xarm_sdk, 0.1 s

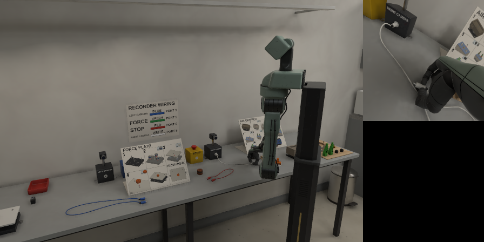R 258 -396 822, 8 7 -99, 70 -72 0, 4, tips 23 34 129, 27 60 130, 8 54 76, -14 52 67. Base. Camera -137 1479 1707, 45 -85 -28, -88 -46 -3
arm.set_servo_cartesian([258.4, -396.2, 821.5, 179.9, -6.0, 44.0])
arm.set_gripper_position(26)
arm.move_thumb(22.9, 34.1, 129.0)
arm.move_index(26.6, 59.8, 130.4)
arm.move_middle(8.2, 53.7, 76.0)
arm.move_ring(-13.6, 52.1, 67.3)
base.move(0.0, 0.0, 0.0)

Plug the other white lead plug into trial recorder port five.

arm.set_servo_cartesian([266.3, -404.6, 822.5, 179.7, -5.9, 44.0])
arm.set_gripper_position(0)
arm.move_thumb(23.1, 38.3, 125.9)
arm.move_index(27.3, 50.6, 124.5)
arm.move_middle(8.2, 53.3, 76.3)
arm.move_ring(-13.5, 51.4, 67.6)
